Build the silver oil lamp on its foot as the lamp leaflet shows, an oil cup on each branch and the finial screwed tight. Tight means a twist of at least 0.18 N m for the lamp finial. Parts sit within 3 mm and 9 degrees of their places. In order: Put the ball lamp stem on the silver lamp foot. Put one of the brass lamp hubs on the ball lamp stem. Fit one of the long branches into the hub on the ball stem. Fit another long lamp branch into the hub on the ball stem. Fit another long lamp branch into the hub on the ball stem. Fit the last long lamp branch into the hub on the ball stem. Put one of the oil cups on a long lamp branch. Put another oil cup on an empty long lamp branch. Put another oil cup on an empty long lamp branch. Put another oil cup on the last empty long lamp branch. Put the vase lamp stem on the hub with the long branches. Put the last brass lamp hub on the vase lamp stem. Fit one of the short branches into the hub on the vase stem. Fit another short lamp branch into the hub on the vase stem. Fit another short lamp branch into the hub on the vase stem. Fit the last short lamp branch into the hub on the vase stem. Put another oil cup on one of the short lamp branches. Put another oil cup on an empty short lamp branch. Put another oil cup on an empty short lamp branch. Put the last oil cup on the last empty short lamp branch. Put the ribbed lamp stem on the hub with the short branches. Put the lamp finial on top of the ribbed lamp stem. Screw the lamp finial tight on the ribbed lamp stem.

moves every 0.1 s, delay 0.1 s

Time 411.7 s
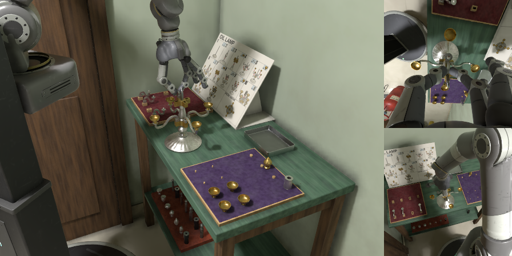C531 R487624528509600498586493550003t500486675i530594676m500513678r470595676e444474488

Rt500496500m500503500
Rt500490500i500511494m500509500r500511494
Ri500517491r500517491
Rt500493500i500517490r500522487
Ri500515490m500503500r500517489
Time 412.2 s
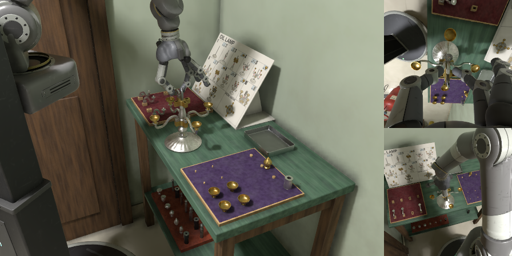C531 R487624528509600498586493550021t500477676i530607670m500521678r470608669e444474488

Ri500513490r500512491
Ri500510492r500507494
Ri500507495
Rr500502498
hold
Rr500501499
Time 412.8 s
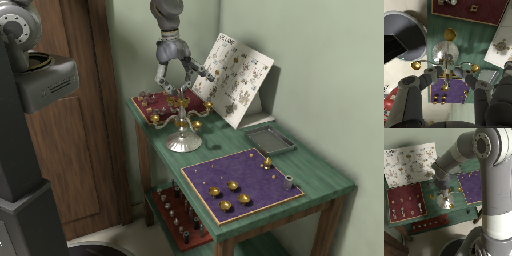C531 R487624528509600498586493550025t500475676i530625657m500523678r470624657e444474488

R500493500
R500484502
R495478508500497501500
R489475515499492504500
R486480520499488505500
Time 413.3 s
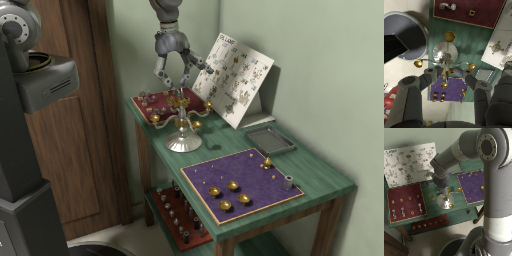C531 R485617530508600498585494553025t500475676i530625657m500523678r470624657e441471486

R486488524499485505500
R487498525500484505500
R488505525501484503500
R489508523501483502500
R489509522501483502500
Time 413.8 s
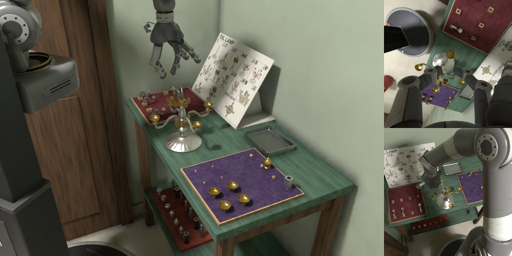C531 R477614544501600499563500578025t500475676i530625657m500523678r470625657e443473488

R489508521501484502500
R489507521502483502500
R488507522502483502500
R488507524502483502500
R488508525501483502500
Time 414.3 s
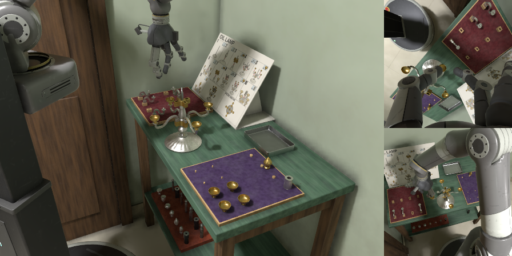C531 R471618555497600501538500593025t500475676i530625657m500523678r470625657e447477492

R488510524501484502500e512514511
R487513525501484502500e513517513
R486517526501483502500e513520518
R485520528501483502500e511522522
R483520528500484502500e509523523
